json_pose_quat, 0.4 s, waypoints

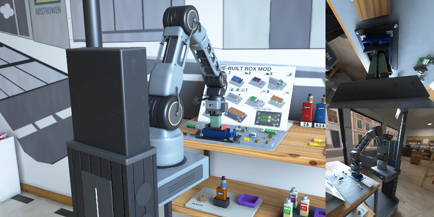R 419 17 905, -9 -5 -99, 98 17 -10, 2. Base. Camera -756 -711 1281, 74 64 -21, 65 -76 -3
{"arm": {"position": [0.419, 0.017, 0.905], "rotation": [0.019, -0.642, -0.765, 0.051], "gripper": 0.002}, "base": [0.000, 0.000, 0.000]}

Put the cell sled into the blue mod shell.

{"arm": {"position": [0.417, 0.015, 0.898], "rotation": [0.004, -0.642, -0.766, 0.004], "gripper": 0.000}}
